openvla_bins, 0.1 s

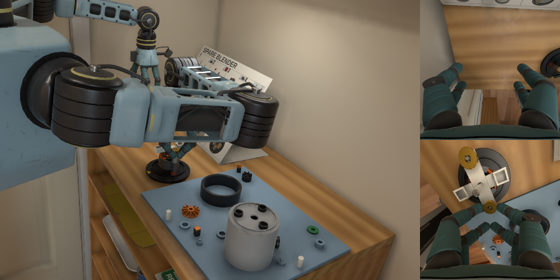R -90 30 1013, -10 89 44, 98 3 18, 21, tips 19 -19 131, 19 19 131, -19 8 128, -19 -8 128. L -213 -169 1244, -10 90 43, 52 42 -75, 91, tips 18 53 131, 19 -54 131, -19 -53 131, -19 53 131. Base. Camera 577, 10 -89 -44

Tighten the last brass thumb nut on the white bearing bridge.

130 128 130 133 88 109 50 128 128 128 128 128 128 128 128 128 128 128 128 128 128 128 128 128 128 208 128 128 128 128 128 128 128 128 128 128 128 128 128 128 128
